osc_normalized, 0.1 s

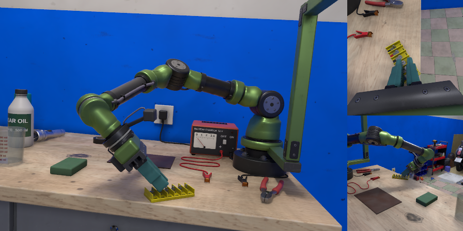R 278 320 936, -69 -15 -71, -21 98 0, 13. Camera 192 920 1157, 11 -99 -11, -99 -12 7

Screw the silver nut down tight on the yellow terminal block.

[-0.002, -0.001, -0.002, 0.000, 0.001, 0.218, 0.73]
